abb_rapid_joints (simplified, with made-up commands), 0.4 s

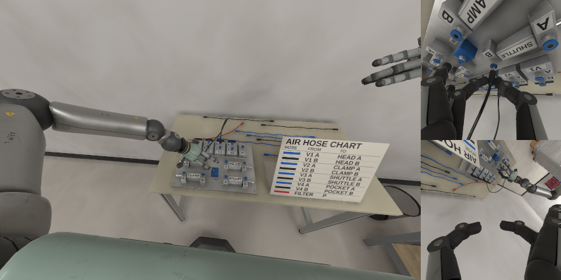R joints 144 59 -133 69 -76 70 -20, 562 -388 1361, 20 76 -62, -70 55 46, 30, tips 0 -25 129, 23 101 131, 0 23 131, -23 103 129. L joints 95 44 -124 114 -26 -14 17, 532 82 957, 32 -47 -82, 70 70 -12, 8, tips 0 14 145, 23 -77 145, 0 -11 146, -23 -77 145. Torso joints 832. Base. Head 6 49. Camera 132 6 1555, 65 7 -76, 10 -99 0
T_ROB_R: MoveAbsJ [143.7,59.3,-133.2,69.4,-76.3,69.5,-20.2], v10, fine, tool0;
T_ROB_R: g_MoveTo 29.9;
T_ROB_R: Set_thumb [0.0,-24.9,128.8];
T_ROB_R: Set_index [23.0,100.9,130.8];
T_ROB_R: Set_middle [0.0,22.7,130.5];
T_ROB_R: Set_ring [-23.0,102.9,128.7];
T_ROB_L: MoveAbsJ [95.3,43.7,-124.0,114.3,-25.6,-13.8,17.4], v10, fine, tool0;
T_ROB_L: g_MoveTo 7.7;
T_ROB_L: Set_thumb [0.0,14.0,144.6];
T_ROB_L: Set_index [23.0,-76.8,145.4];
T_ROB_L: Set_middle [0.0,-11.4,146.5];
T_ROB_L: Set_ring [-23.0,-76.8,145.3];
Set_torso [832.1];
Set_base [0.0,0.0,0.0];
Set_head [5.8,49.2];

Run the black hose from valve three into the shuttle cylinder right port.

T_ROB_R: MoveAbsJ [143.7,59.3,-133.2,69.4,-76.3,69.6,-20.1], v10, fine, tool0;
T_ROB_R: g_MoveTo 29.7;
T_ROB_R: Set_thumb [0.0,-25.7,129.0];
T_ROB_R: Set_index [23.0,102.9,128.8];
T_ROB_R: Set_middle [0.0,22.7,130.4];
T_ROB_L: MoveAbsJ [94.6,43.5,-124.1,113.7,-25.0,-14.0,16.9], v20, fine, tool0;
T_ROB_L: g_MoveTo 0.0;
T_ROB_L: Set_thumb [0.0,6.5,142.4];
T_ROB_L: Set_index [23.0,-76.9,145.3];
T_ROB_L: Set_middle [0.0,0.5,141.5];
T_ROB_L: Set_ring [-23.0,-77.8,145.3];
Set_head [5.9,49.1];
